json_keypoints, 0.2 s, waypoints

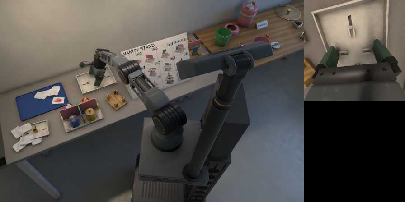R 528 -443 31, 37 21 -91, 49 -87 -1, 94. Base. Camera 105 562 1219, 3 -59 -81, -100 -8 1
{"arm": {"points": [484.6, -468.8, 139.3, 500.4, -393.7, 30.9, 556.5, -492.9, 30.2]}, "base": [0.0, 0.0, 0.000]}

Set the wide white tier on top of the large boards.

{"arm": {"points": [484.5, -468.6, 135.1, 500.5, -393.7, 26.5, 556.6, -493.0, 26.1]}}
